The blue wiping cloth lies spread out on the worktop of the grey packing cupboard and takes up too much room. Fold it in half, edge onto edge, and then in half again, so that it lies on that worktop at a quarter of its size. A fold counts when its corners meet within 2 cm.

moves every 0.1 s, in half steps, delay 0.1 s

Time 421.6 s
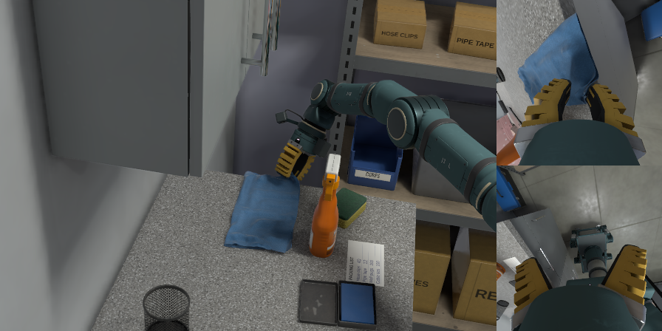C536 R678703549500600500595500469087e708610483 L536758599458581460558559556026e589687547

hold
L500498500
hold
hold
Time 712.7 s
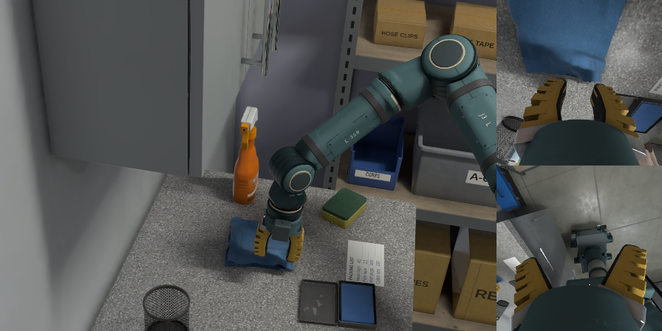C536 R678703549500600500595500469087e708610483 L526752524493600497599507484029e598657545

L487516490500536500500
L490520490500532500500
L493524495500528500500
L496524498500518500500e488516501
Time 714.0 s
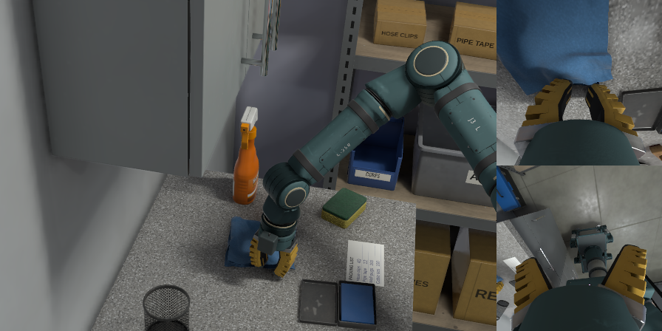C536 R678703549500600500595500469087e708610483 L523760524492600499590507456023e592660544

L501508502
L501508502
L498506501
L500504500
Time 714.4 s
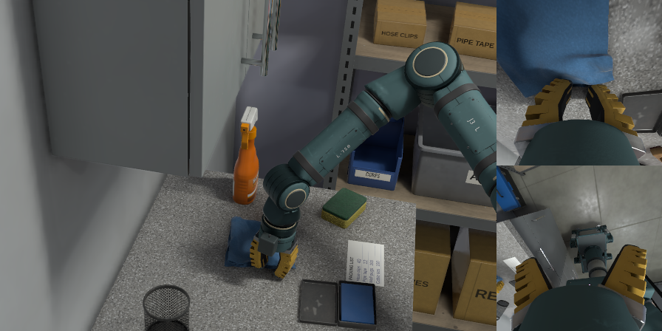C536 R678703549500600500595500469087e708610483 L524761524492600499590506456023e592661544

L500504500
L500504500500500500497
L500502500500500500510
L500502500500500500507
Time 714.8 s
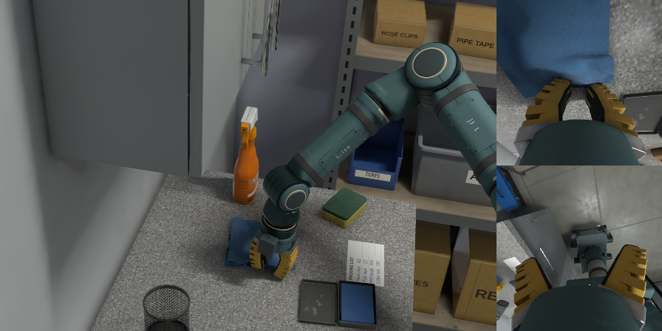C536 R678703549500600500595500469087e708610483 L523761524492600499590507456023e591661544

hold
L500502500499500498500
hold
L500502500499500498500
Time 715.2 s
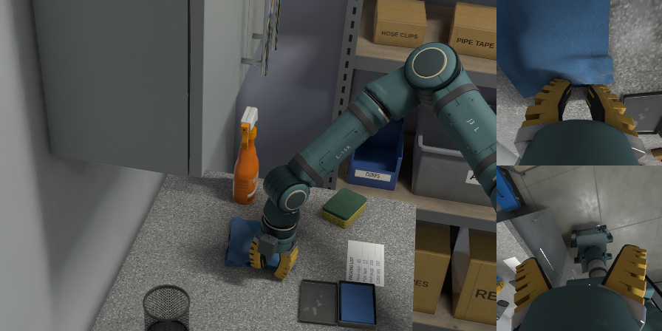C536 R678703549500600500595500469087e708610483 L524761524492600499590507456030e591661544

hold
hold
L498502501499500498497
L498502501499500498497
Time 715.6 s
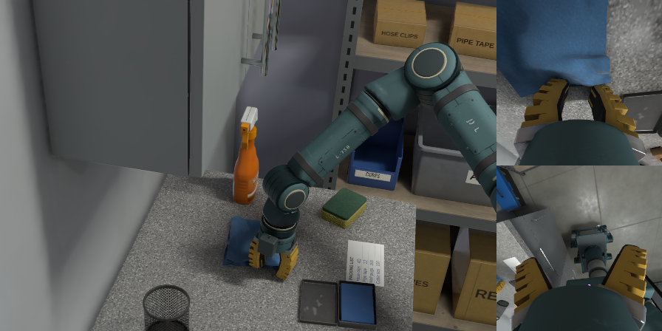C536 R678703549500600500595500469087e708610483 L524761524493600498590506456032e591661544

hold
L500502500500500500500
hold
hold
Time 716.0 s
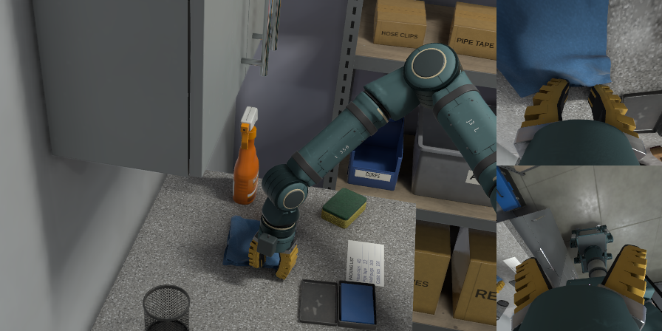C536 R678703549500600500595500469087e708610483 L523761524493600498590505456031e591661544

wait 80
L500500500
L500496500
L500492500
L500486500
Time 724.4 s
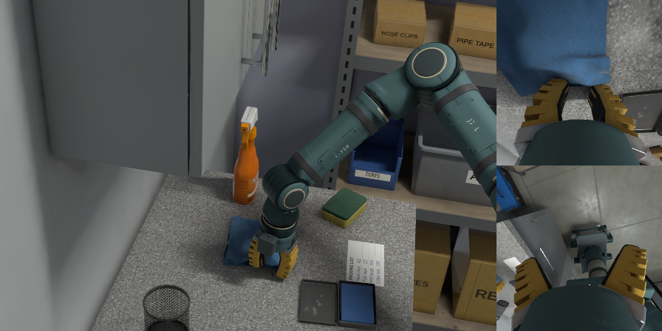C536 R678703549500600500595500469087e708610483 L524761524493600498590505456031e591661544

L500478500
L500474500500498500508e510488500
L504476502502486499500
L508480507502474496500
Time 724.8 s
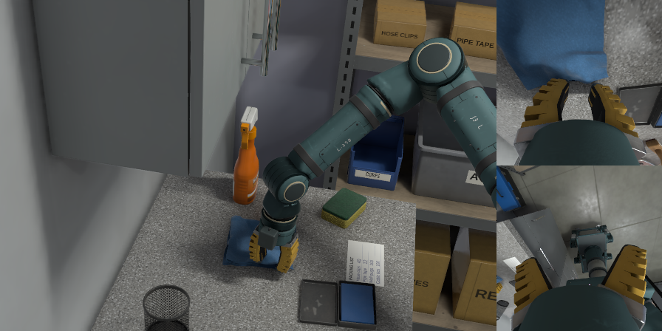C536 R678703549500600500595500469087e708610483 L524756524493600498590506457031e593658544

L510484510502468496500
L511486511502466496500
L514490512502466496500e515502506
L516494513501466494500e512504506
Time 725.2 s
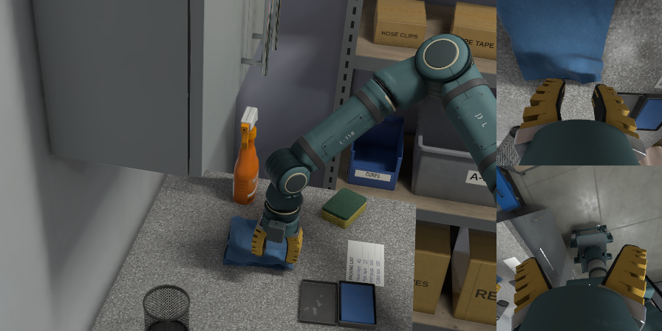C536 R678703549500600500595500469087e708610483 L526753526496600499598503479042e595656544

L514498514502466493500e512504506
L511498514502468496500
L510498510502480499500
hold
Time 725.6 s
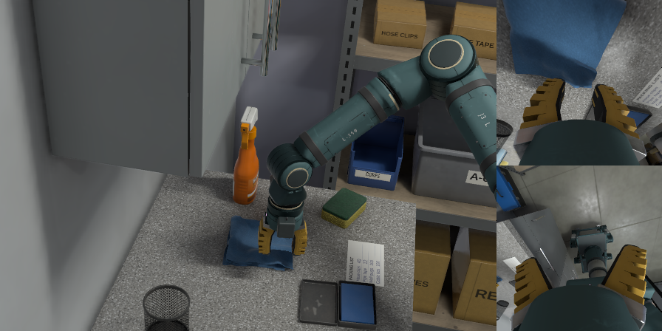C536 R678703549500600500595500469087e708610483 L529752529500600499600500503042e598657545

L500500500
hold
hold
hold
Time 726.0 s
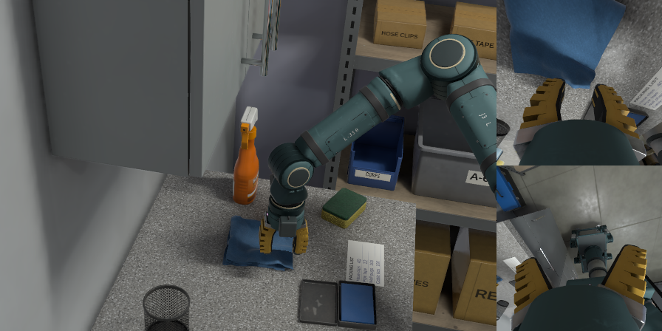C536 R678703549500600500595500469087e708610483 L529752529500600499600500503042e598657545

L495498491496510508474
L486498483492520516500
L478500482493528513500
L468502485497534505500e479506496
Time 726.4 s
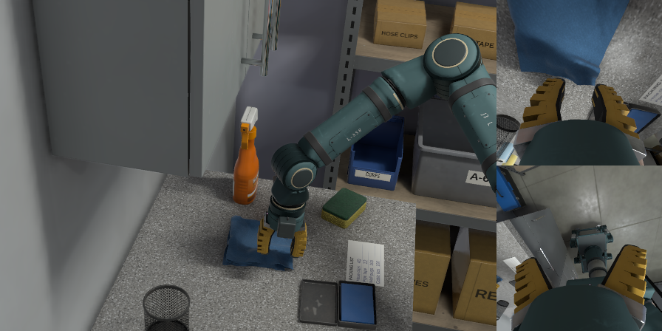C536 R678703549500600500595500469087e708610483 L527752527493600497600507494042e599657545

L464508487498536501500
L467516488500536500500
L475522491500534500500
L482526494501532502500
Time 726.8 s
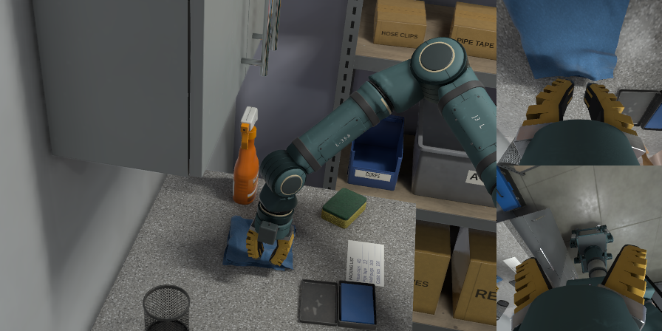C536 R678703549500600500595500469087e708610483 L520754524491600498595508469018e594658544

L492528499501522502500
L498526501500512500500e491516502
L500518503e499518506
L501512504
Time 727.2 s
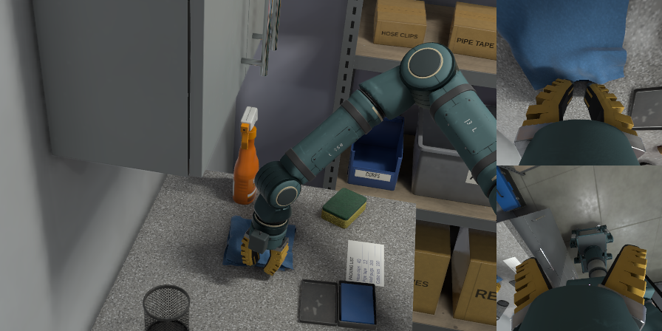C536 R678703549500600500595500469087e708610483 L519759524491600499589508456018e589661543

L502506506
L502504506
L501504504500500500497
L501504502
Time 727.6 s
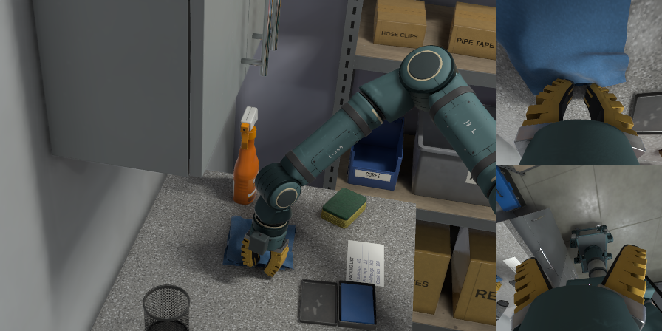C536 R678703549500600500595500469087e708610483 L519761525491600499589508456018e589662544

L500504500
L500504500
hold
hold
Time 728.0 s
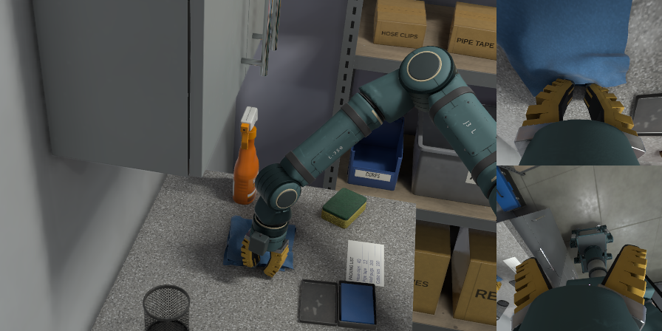C536 R678703549500600500595500469087e708610483 L519761525490600499589508456017e589663544

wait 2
L500502500500500500506
hold
L500502500499500498500
hold
L500502500499500498500
hold
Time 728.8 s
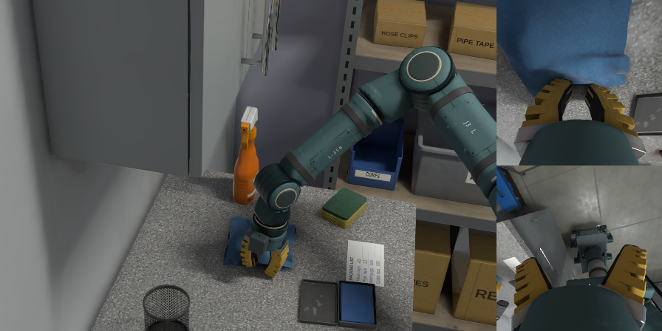C536 R678703549500600500595500469087e708610483 L519761525491600499590508456025e589663544

hold
L500504500500500500497
hold
hold
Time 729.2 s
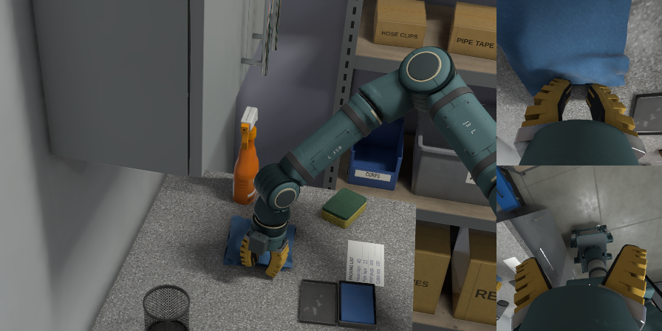C536 R678703549500600500595500469087e708610483 L519761525491600499590507456025e589663544

L500502500499500498510
hold
hold
L500504500499500498500
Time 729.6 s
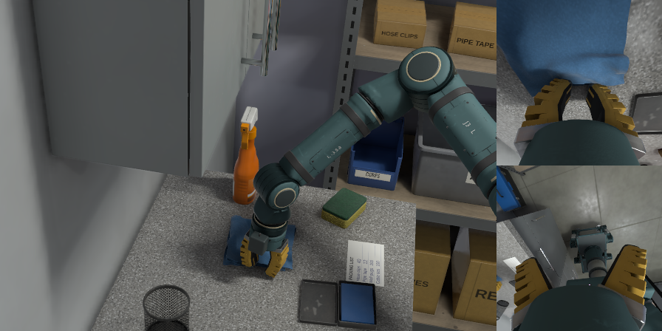C536 R678703549500600500595500469087e708610483 L519761525492600499590507456024e589663544

hold
hold
hold
L498502501500500497497
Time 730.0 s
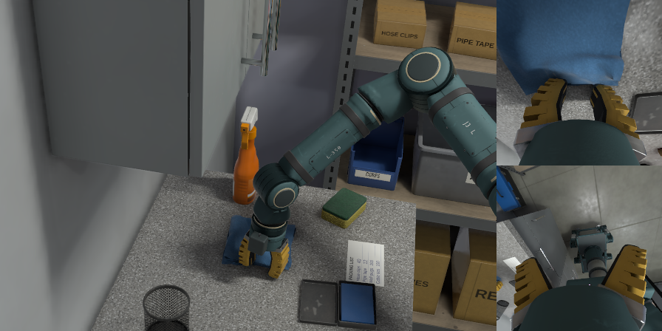C536 R678703549500600500595500469087e708610483 L519761525492600498590506456037e589663544

hold
L500502500500500500500
hold
hold
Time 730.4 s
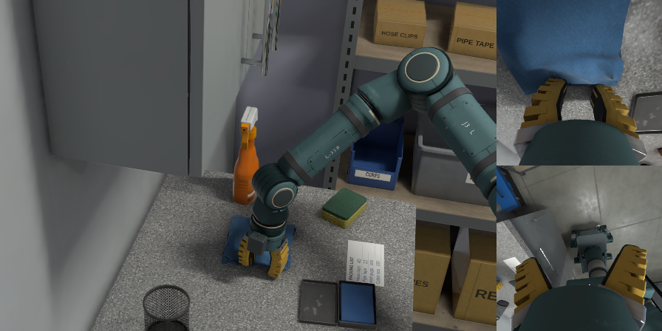C536 R678703549500600500595500469087e708610483 L519761525493600498590506456037e589663544

L500500500
L500496500
L500492500
L500486500
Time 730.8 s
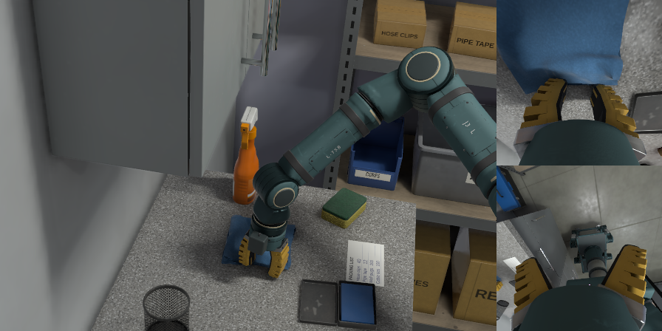C536 R678703549500600500595500469087e708610483 L519761525493600498590506456037e589663544

L500478500
L501474502500498500528
L510476503500486497500e515490503
L518482504502474496500
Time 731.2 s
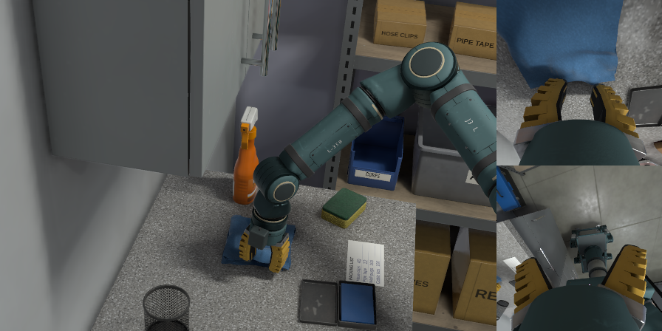C536 R678703549500600500595500469087e708610483 L519757525493600498590506456037e590660543

L525488506502468496500
L523490507502466496500
L525490509502466496500
L526490510503466495500e519496505
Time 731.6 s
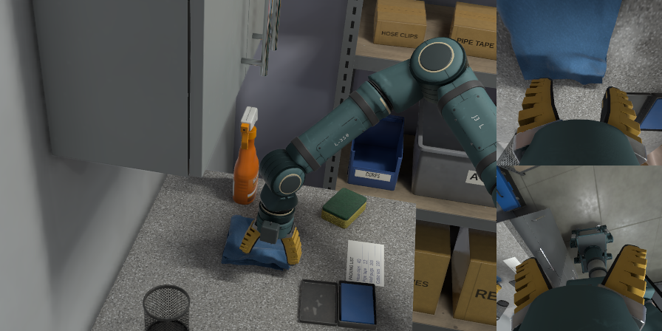C536 R678703549500600500595500469087e708610483 L523754526496600498597504476067e594658544

L526492513503466495500
L521496514502468496500
L512498508500480497500
hold
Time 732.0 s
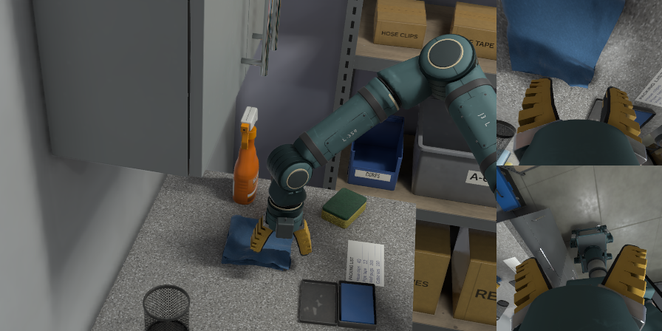C536 R678703549500600500595500469087e708610483 L528752528499600500600501500067e598657545

hold
hold
L502500493511494501500
L505502483524486504500
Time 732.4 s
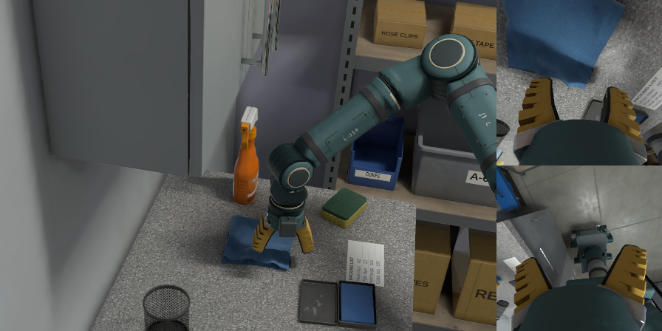C536 R678703549500600500595500469087e708610483 L529752529500600500600500503067e598657545

L504502476531484506500
L505502478531484506500e470468475
L508502481531484506500e471478477
L509504483531486506500
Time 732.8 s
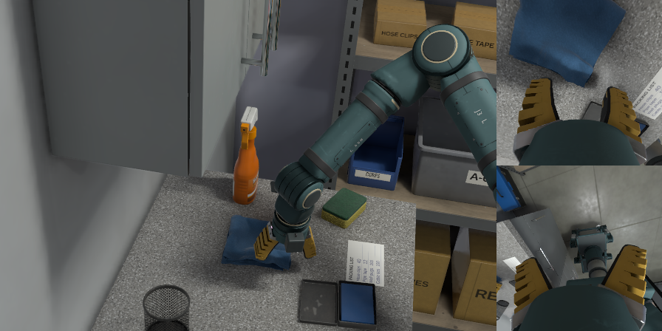C536 R678703549500600500595500469087e708610483 L530752524494598521599502515067e592650540

L509504480531486506500
L511506481531484506500
L512508483531484506500
L510508484531484506500
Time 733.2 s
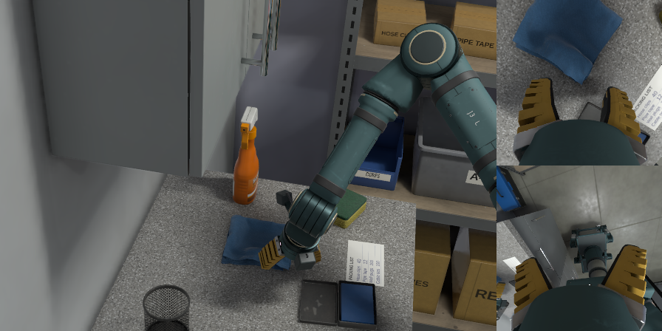C536 R678703549500600500595500469087e708610483 L532754521486590541596502527067e586648536

L510508484531484506500
L512508486528486506500
L508504491518492504500
hold
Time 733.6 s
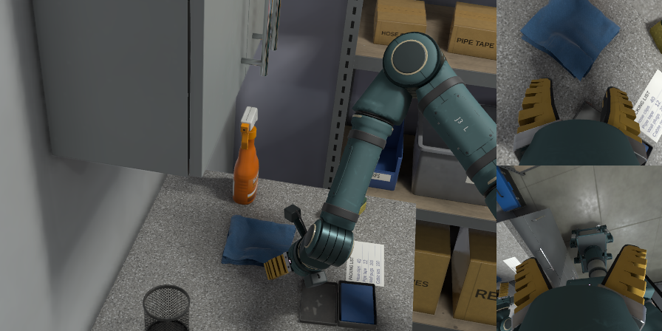C536 R678703549500600500595500469087e708610483 L535755518478580556593500537067e579651534

hold
hold
L502500506500484500500
L503500510501470502500
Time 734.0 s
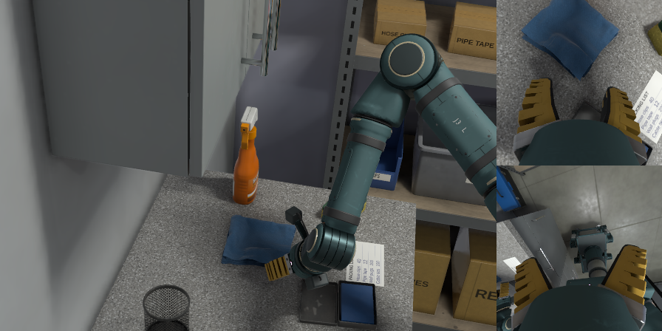C536 R678703549500600500595500469087e708610483 L535755518477579557592500538067e578652533

L507500512501464502500
L504500512501462502500
L504498512501462502500
L504498512502462503500
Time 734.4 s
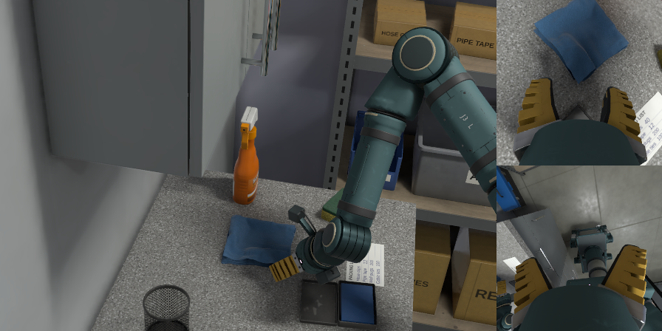C536 R678703549500600500595500469087e708610483 L536755520462578550579500561067e583649535

L504498512501464502500
L504500512501464502500
L503500513501462502500
L504502512501462502500e573522537
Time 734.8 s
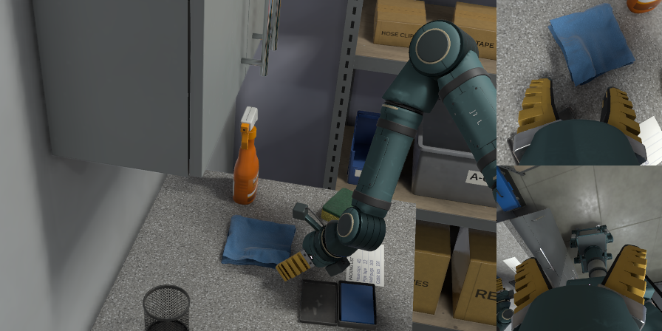C536 R678703549500600500595500469087e708610483 L536755522449577539560500580067e591646537

L504500512501464502500e613556559
L506498513500466503500e627570558
L503496510500478503500e583546531
hold
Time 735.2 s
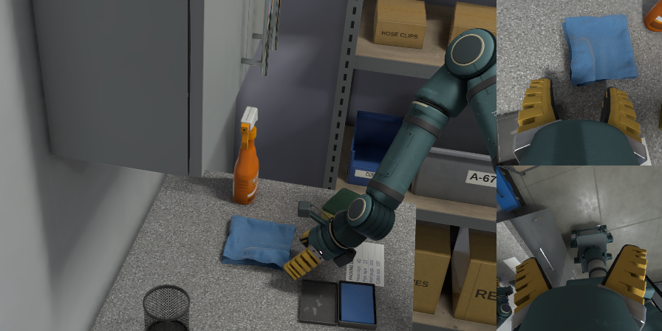C536 R678703549500600500595500469087e708610483 L537755525440576525539500592067e610654547

hold
hold
L497500505494496487479e486474488
L491500507489490473500e462444471
